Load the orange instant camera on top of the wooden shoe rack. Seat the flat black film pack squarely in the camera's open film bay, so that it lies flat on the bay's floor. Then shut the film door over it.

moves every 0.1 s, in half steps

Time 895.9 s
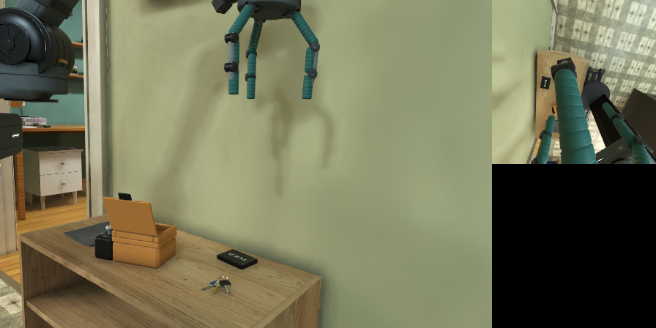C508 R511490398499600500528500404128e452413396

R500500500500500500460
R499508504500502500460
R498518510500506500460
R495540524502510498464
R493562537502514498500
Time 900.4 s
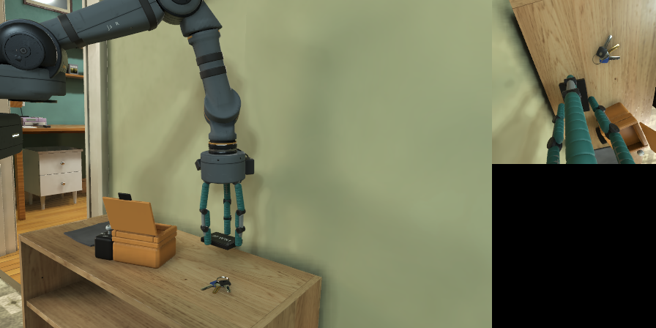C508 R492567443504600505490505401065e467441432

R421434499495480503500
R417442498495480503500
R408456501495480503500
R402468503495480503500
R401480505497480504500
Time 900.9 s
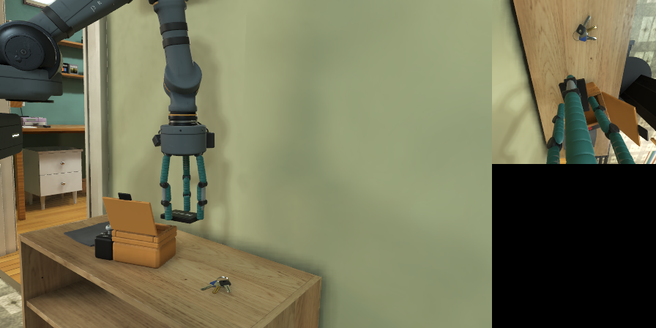C508 R468554444503600502509502400065e451425434

R403488506497480504500
R415496506495480503500e452488527
R432502505495482503500e459498525
R455508503497486504500e476506520
R475510501500492502500e489508512
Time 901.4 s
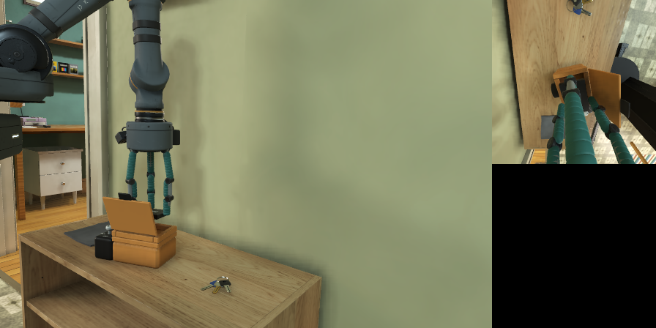C508 R450554445501600500524500403065e439422440

R490506500500496502500e497506507
Re497502504
hold
hold
R502516502
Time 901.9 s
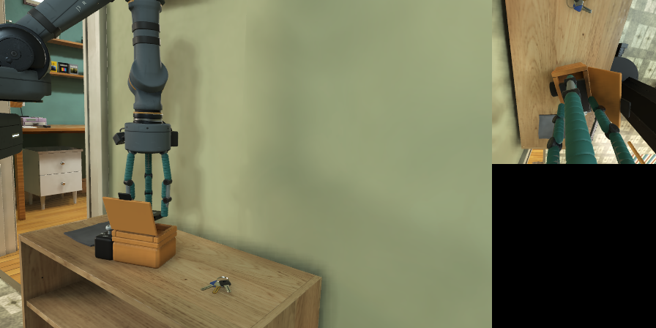C508 R449555445500600500526500403065e439422440

R501530504
R502534502500502500500
R502530500
R500522500
R500514500
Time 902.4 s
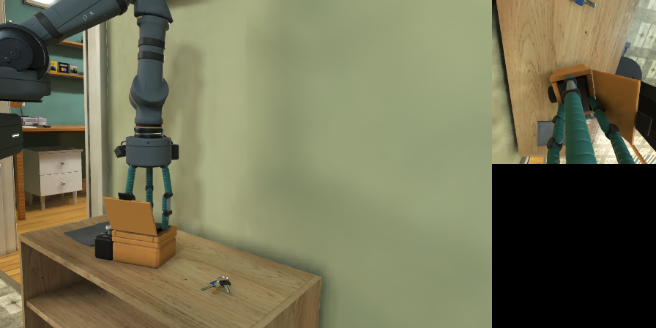C508 R450562445500600500525500403065e445429444

R500506500
R500502500500500500510
R500502502500500500504
hold
hold
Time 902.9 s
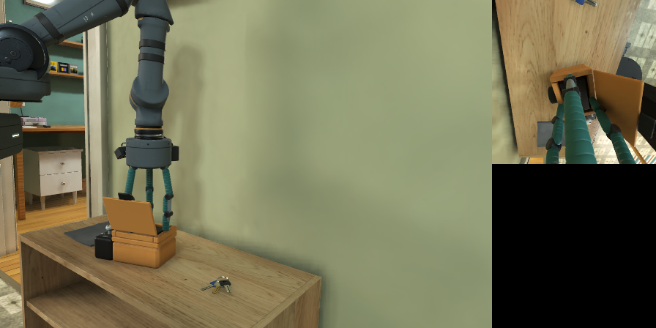C508 R450563445500600500525500403070e445430444

hold
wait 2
R500488500500500500460
R500472498500500500460
R495450493500500500460
R490432488500500500460e441442468
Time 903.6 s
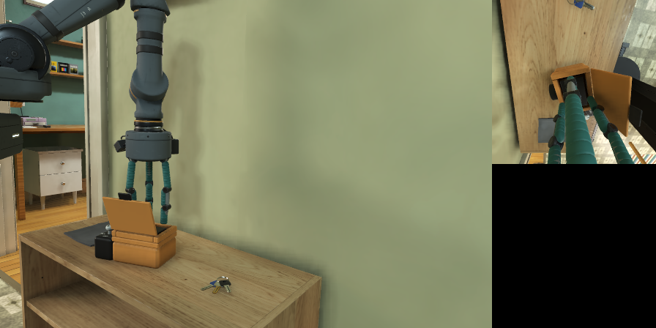C508 R449557445500600500525500403056e441424442

R488416479500500500460e417434455
R484410466500500500460e402436446
R480416447500500500461e405446443
R475434430e413458446
R469462417e436476453
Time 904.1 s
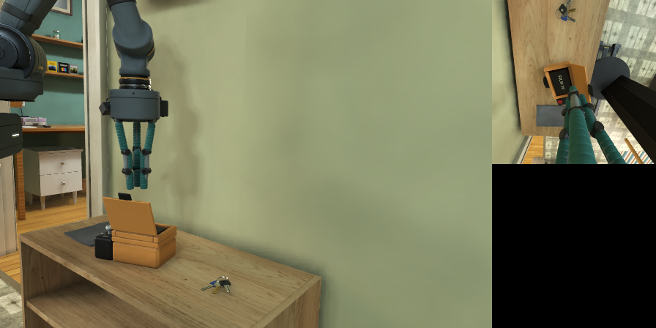C508 R445536434501600501525501403012e418409427

R468490412e459494461
R475516430496500501500e488508475
R485532452e520518483
R495540485e531528498
R504540511e522530512
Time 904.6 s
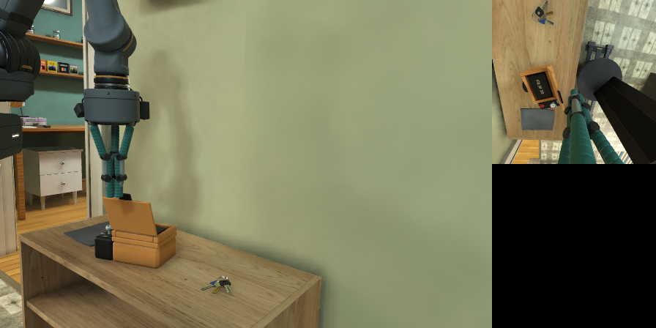C508 R440540419500600501525501403002e416411420

R509528536e509528526
R514518552e499524535
R518514563e503520539
R519516569e506522542
R520522567
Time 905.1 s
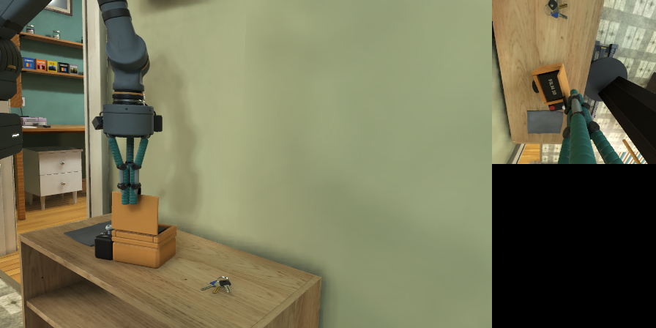C508 R443545431500600499525499403002e419418430

R518530563
R514536552
R512542541
R509544528
R505542517
